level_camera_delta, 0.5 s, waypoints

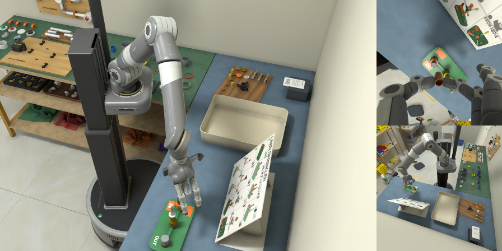R -34 1233 873, 2 100 -4, 45 -4 -89, 14, tips 0 -21 157, 30 95 176, 0 16 159, -30 100 175. Base. Camera 1413, 0 71 70, 100 0 0

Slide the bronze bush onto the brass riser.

R468490434501500500486t500505498i500500500m500492496r500500500 B501500500
